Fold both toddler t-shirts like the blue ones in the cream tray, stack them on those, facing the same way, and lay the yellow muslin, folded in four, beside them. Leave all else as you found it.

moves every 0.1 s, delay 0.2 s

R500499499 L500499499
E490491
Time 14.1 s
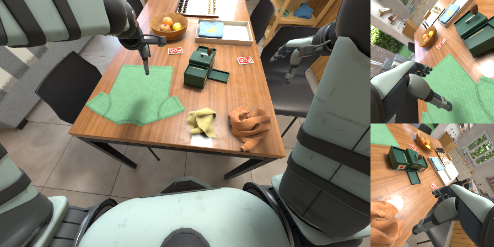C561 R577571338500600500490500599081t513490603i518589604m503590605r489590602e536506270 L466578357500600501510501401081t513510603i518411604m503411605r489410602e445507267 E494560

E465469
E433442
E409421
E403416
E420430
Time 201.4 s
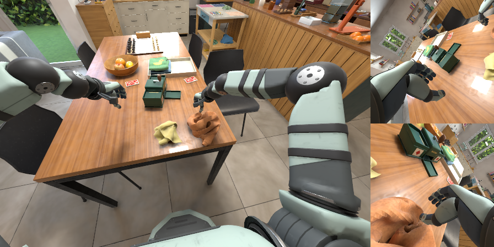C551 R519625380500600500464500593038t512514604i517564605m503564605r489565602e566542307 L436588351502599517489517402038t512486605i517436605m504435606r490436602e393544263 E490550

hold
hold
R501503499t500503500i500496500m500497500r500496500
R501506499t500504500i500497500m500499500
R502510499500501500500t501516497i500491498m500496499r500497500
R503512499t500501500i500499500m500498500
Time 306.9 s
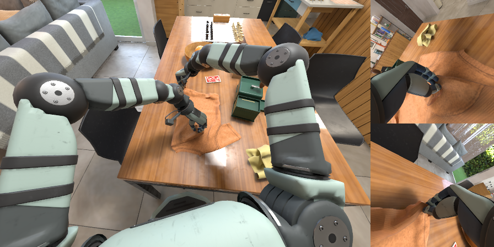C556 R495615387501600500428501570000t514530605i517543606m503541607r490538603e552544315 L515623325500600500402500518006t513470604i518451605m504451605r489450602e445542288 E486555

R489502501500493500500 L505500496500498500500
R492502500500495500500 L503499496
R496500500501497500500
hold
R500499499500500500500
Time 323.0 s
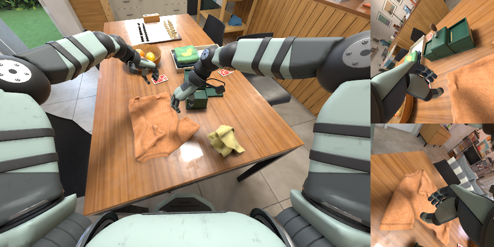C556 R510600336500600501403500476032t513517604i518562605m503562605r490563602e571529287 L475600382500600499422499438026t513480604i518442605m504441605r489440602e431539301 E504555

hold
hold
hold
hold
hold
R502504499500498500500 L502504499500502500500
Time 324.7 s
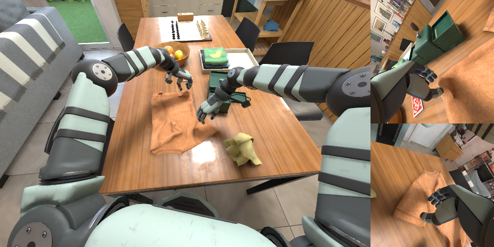C556 R526619335500600500409500458032t513517604i518562605m503562605r490563602e572539288 L501619386498600504405500469026t513480604i518442605m504441605r489440602e449553315 E510555

R501504499 L503504499
hold
hold
hold
hold
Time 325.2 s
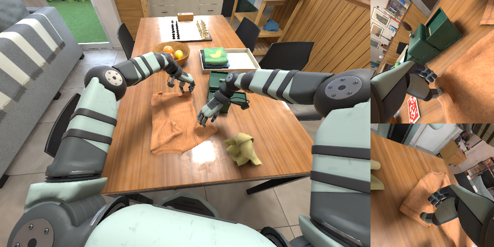C556 R527622335500600500412500453032t513517604i518562605m503562605r490563602e571541289 L502622387498600505404500472026t513480604i518442605m504441605r489440602e450556315 E510555

hold
L499499498
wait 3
R500502499 L500502499
R500504499 L501504499500501499500
R500507499 L502507499
R500508499500500501500 L502508499
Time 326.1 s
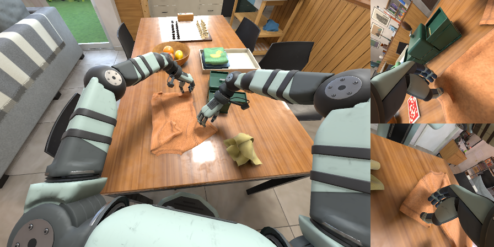C556 R527623335500600500412500453032t513517604i518562605m503562605r490563602e571542290 L502623387499600505404500473026t513480604i518442605m504441605r489440602e450557316 E510555

R500508499 L502508499
R501508499 L502507499
R500506498 L502506499
R500504498 L501504499
hold
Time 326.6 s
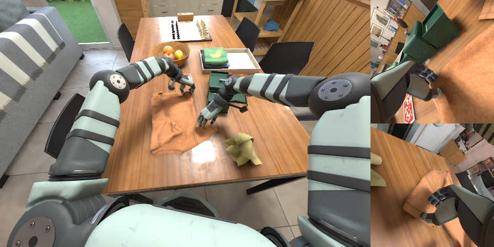C556 R527628335500600500412499453032t513517604i518562605m503562605r490563602e571544291 L503627387499600505404501473026t513480604i518442605m504441605r489440602e452560316 E510555

hold
hold
L500500498
R500501499 L500501498
R500502499 L500502499
R500503499 L500502499
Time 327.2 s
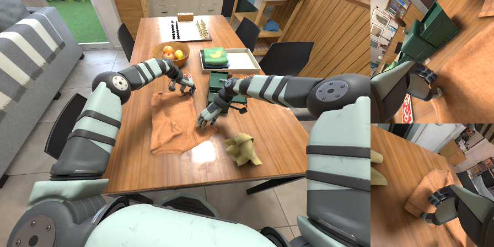C556 R527628335499600500412499453032t513517604i518562605m503562605r490563602e571545291 L504629387499600505404501473026t513480604i518442605m504441605r489440602e452561316 E510555

R500503499 L500502498
R500503499 L499503498
R500503499 Li500499500
hold
Lt500501501m500499500
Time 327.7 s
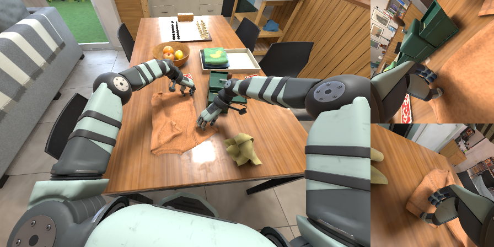C556 R527629335499600500412500453032t513517604i518561605m503562605r490563602e571545292 L504629388499600506404501473026t513480604i518442605m504442605r489440602e452561317 E510555

hold
Ri499501500
hold
Rt500500501
R499503499t500503500i500497500m500497500r500496500 Lt500496500i500502500m500503500r500503500
Rt500504500i501496500m500495500r500495500 L498503498t500495500i500504500m500504500r500505500
R498503498t500505500i501496500r500495500 L497503498t500494500m500504500
R497503497i500496500m500495500r500495500 L497503498i500504500m500505500r500505500
R497502497t500505500i500496500m500495500r500495500 L497503498t500494499i500504500m500505500r500505500
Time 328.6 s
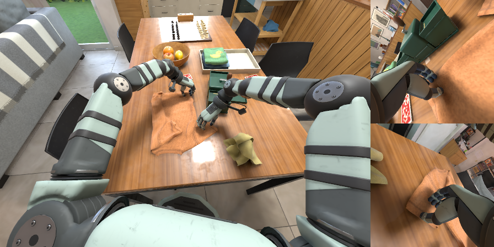C556 R527629336500600500412500453029t513518604i518559605m504559605r490559602e571545292 L503629388499600505404501473021t512478605i518443605m504444605r489444602e452561317 E510555

R497502497t500505500i500496500r500495500 L497503498t500494499i500504500r500505500
R497503497t500506500i500496500m500495500r500495500 L497503498i500504500m500505500r500505500
R497503497t500506500i500496500m500495500r500495500 L497502498t500496500i500505500m500505500r500505500
R497502497i500496500m500495500r500495500 L497502498t500496500i500505500r500505500
R497502497t500507499i500496500m500495500r500495500 L497503498i500505500m500505500r501505500
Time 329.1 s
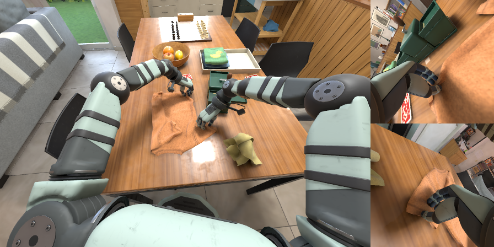C556 R525629335500600501412500453018t512522605i518553605m504552605r490552602e570545292 L502629387499600505404501473009t512471604i518449605m504450605r489451602e450560317 E510555

R497502497t500507499i500496500m500495500r500494500 L497503498t500496500i500505500m500505500r501505500
Ri500496500m500495500r500494500 Lt500495500i500506500m500505500r500505500
R498502498t501505500i500496500m500495500r500494500 Lt500495500i500506500m500506500r500505500
Rt501505500i500496500m500495500r500494500 Lt500493499i500508498m500506499r500505500
Rt501505500i500495500m500495500 Lt500494499i500505499m500503499
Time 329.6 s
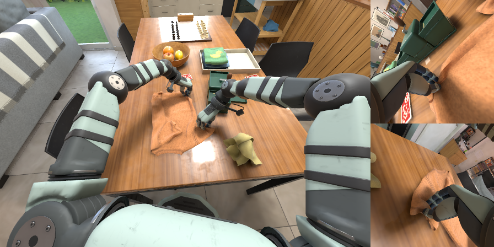C556 R524629334500600500412500453005t512528604i518547605m504545605r489544603e570545292 L501629387499600506404501473001t512469605i518454606m503456606r489458602e450560317 E510555

R500503499i500495500m500494500 Lt502481493i499512495m500506496
Rt501502499i500494499m500495499 Lt504467484i497519491m501510494
Rt501504499m500498499 Lt506459476i496525487m501513493
R501503499t502519494i499491497m501495497
Rt504533485i498484492m501491494 Lm501513493
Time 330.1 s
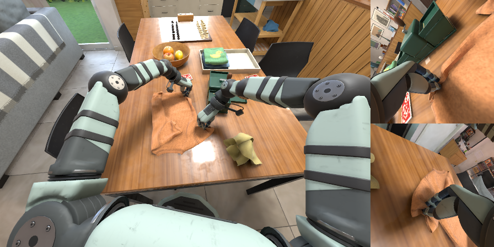C556 R524629334499600500412500453001t512528605i518543606m503540606r489539603e570545292 L501629387499600506404501473000t512467605i519457606m503458606r490462602e450560317 E510555

Rt506541477i497479489m501488493
Ri497479488 Li496524487
hold
R499499499m501487492 L499502499
R498494499499502500500 L498500499
R495487499500504500500 L497498498500500499500
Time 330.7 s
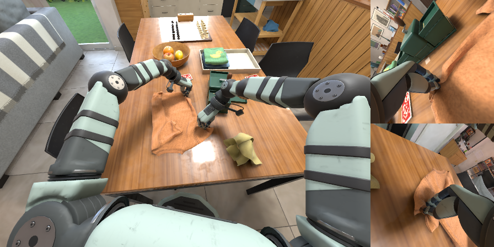C556 R523629334500600500412500453000t513531605i518542606m503540606r489539603e570544291 L501629387499600505404501473000t512466605i519457606m503458606r490462602e450560317 E510555

R492481499500506500500 L495494498500501498500
R488480498500507499500 L494492498500501497500
R486482498500506499500 L494492498501501496500
R484484498500506499500 L495493497501501496500
R482485497501505498500 L494493498501501495500
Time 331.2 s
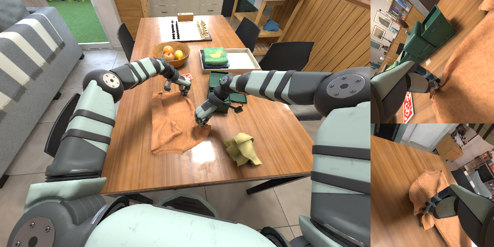C556 R519621333500600500407500462000t513531605i518543606m503539605r489539603e570539289 L499626387503600506403505474000t511465605i519457606m503458606r490462602e446558316 E510555

R480487495501505496500 L493493498502500494500
R479489495502505495500 L492495498502500493500
R477491495502505495500 L493496498502501493500
R477494495502505495500 L493497498502501493500
R477497496501505495500 L492498498502501493500
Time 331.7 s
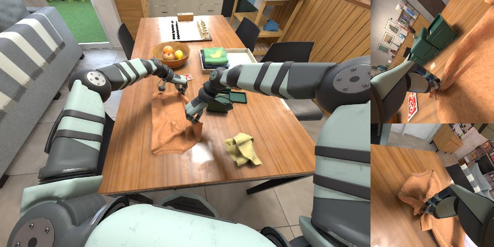C556 R507614332508600502404508472000t513531605i518543606m503539605r489539603e564533286 L496623386516598509404517476000t511465605i519457606m503458606r490462602e438558315 E510555

R477500496501504496500 L491500498502501492500
R477503496502504496500 L492500498502501492500
R477505496502504495500 L492500498502501492500
R478506496501504495500 L491500498502501492500
R479507496501504495500 L490501498502500492500
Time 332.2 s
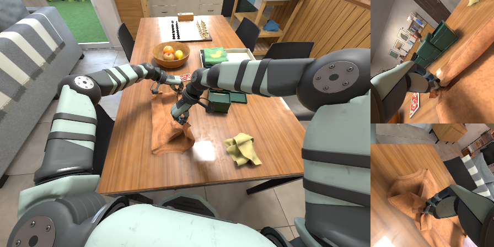C556 R494615330517598503404517480000t513531605i518543606m503539605r489539603e553532286 L491623386530595512408532478000t511465605i519458606m503458606r490462602e430562314 E510555

R480509496501503496500 L491502498501500492500
R482511496501502496500 L492504498501501492500
R483513497501502497500 L492505498502501493500
R485514497501502497500 L492505498502501493500
R488512498501501497500 L493504498501501494500
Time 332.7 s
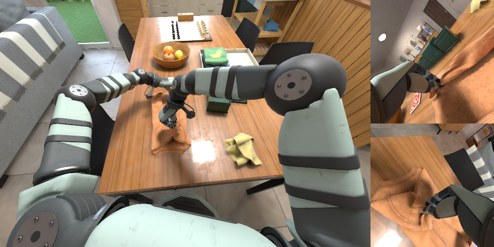C556 R485620329524597503404524485000t512531605i518543606m503539605r489539603e541535287 L487625386542590514412544480000t511465605i519458606m503458606r490462602e423569313 E510555

R492509498 L494504498501501496500
R496506498500501499500 L497503498501500498500
L500501499
hold
R501499499
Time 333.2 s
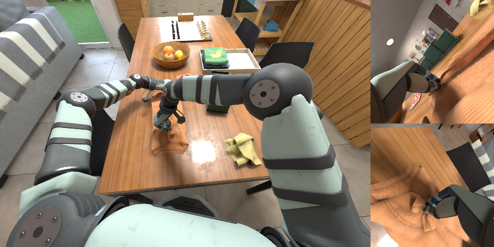C556 R481625329527596503405528487000t512531605i518543606m503539605r489539603e536538288 L485627386548587515415550482000t511465605i518458606m503458606r490462602e422574312 E510555

hold
hold
hold
L502499498
R502499499
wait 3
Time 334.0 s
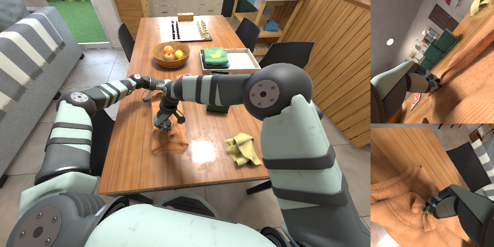C556 R481625329527596503405528487000t512531605i518543606m503539605r489539603e536538287 L485627386548587515415550482000t511465605i518458606m503458606r490462602e422574312 E510555

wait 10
R501499499500500502500t505537479i497479489m501490494 L501499499500500501500t507464478i496522488m501512493r500499500
R501499499500500503500t503521491i499493497m500503499r498512502 L501498499t504477488i498510495m500502497r499492501
R502498499500500503500t500489501i500520502m499526502r498527503 L502497499500500502500t502505499i499489501m500489500r498479501
R502498499500500503500t500468500i500535500m500540500r498537500 L501497498500500502500t501523500i500476500m500473501r499474500
R502498499500500504500t500461500i499533499m500536499r501530498 L501496498500500502500t502527500i499478500m501476500r500481500
R501498499500500504500t500471498i499524497m501520498r502518497 L501497499500500502500i500481499m500484499r502491499
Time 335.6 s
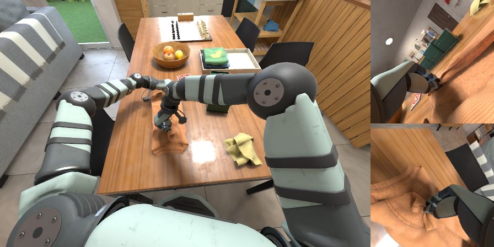C556 R481624329524597503404524487008t513531604i519551607m503552607r487555605e539538288 L485627386546588515414548481000t511465604i518453606m503453605r488450603e422572312 E510555

R502498498499500503500t500488498i499510498m500507498r502509498 L502497499500500502500t500510500i500492499r501493499
R502498498499500503500 L501498499500500502500t500503500i500498500
R501498499500500504500m500501500 L500498499500500502500t500502500
R501498499500500504500 L500497499500500502500i500501500r500499500
R502498499500500503500 L501497498500500502500
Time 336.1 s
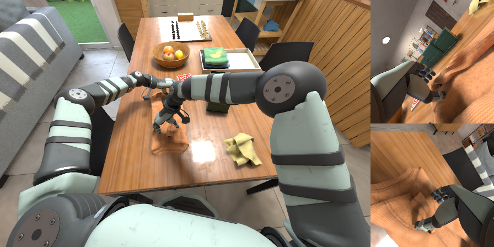C556 R482624329517599502402517486071t512497604i517581605m503581605r489581602e543538289 L485626386542589514412544481044t513489605i518432606m503432605r489432602e423570313 E510555

R502498498500499503500 L501497498500500502500t499500500
R502498499499500504500 L501497499500500502500t500499500
R502498499499500504500 L501497499499500502500
hold
hold
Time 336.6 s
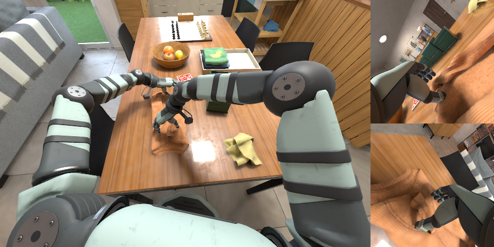C556 R482623329511599501402511486071t512497604i517581605m503581605r489581602e547539290 L485625386539591514411542481044t512489604i518433605m503432605r489432602e423568313 E510555

hold
hold
R501499499500500505500e511508505 L501497498500500502500
R502499499499500510500 L500496498500500504500
R503500499498501514500 L500493498500501505500
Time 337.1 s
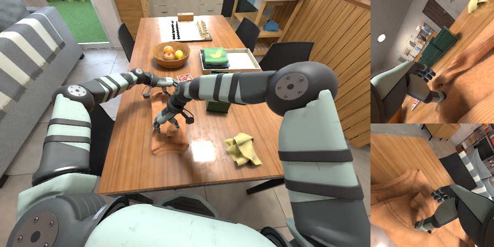C556 R482623328508600501401508486071t512497604i517581605m503581605r489581602e549539291 L485624386538592513410540481044t512489604i518433605m503432605r489432602e424567313 E510555

R501500499498501515500 L500491498499501506500
R498500498499500512500 L499489498499500507500
R495499497499500506500 L499489498499499507500
R488499497500501502500 L499486498498498507500
R483499497500502501500 L499484498497497508500
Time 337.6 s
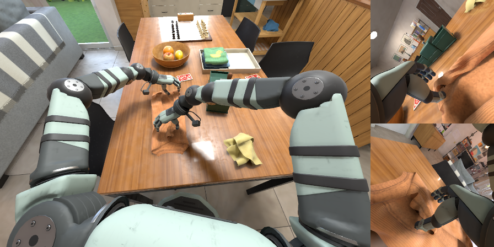C556 R481623328487599498402487487071t512497604i517581605m503581605r489581602e558545293 L484620385528595512406530480044t512489604i518433605m503432605r489432602e425560312 E510555

R481499496500502500500 L499484499497496508500
R481498496500502500500 L500483499497495508500
R480497495500502500500 L498482498497494507500
R481497495500502500500 L495481498496493506500
R483497496500502500500 L492482498496493506500
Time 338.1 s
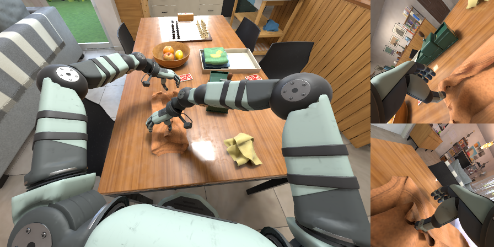C556 R470623327486599499401486490071t512497604i517581605m503581605r489581602e552546294 L483612385514599508405515472044t512489604i518433605m503432605r489432602e429549311 E510555

R486496497500503500500 L491484498496493505500
R493494499501503500500 L491487497497493504500
R498491500501504499500 L490489497498493504500
R501485501500505497500 L490491497499494503500
R502480501500505495500 L490492497499494503500
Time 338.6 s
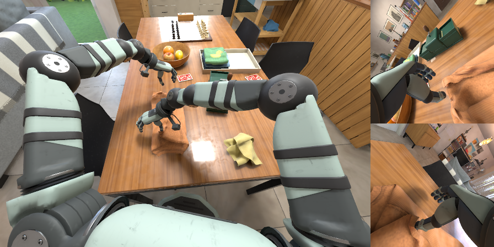C556 R465621326487599500401487494071t512497604i517581605m503581605r489581602e548545293 L478605385505600503409506460044t512489604i518433605m503432605r489432602e430542308 E510555

R502477502500506494500 L489493498499494503500
R502476502500507494500 L489493498499494502500
R503477502500507494500 L490494497499495501500
R504480502500506495500 L491496497499496501500
R504485503500506497500 L492497497500496501500
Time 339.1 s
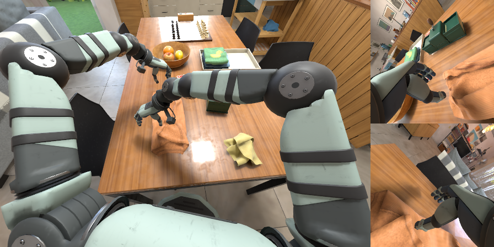C556 R465610328496600500400496506071t512497604i517581605m503581605r489581602e545535288 L472602384501600501414501450044t512489604i518433605m503432605r489432602e428538305 E510555

R505490503500506499500 L494497497500496501500
R506493504500505500500 L495498497500497501500
R507494504500504500500 L495498497500497500500
R508495505500505500500 L495498497500497500500
R508495504501505500500 L495498497500497500500
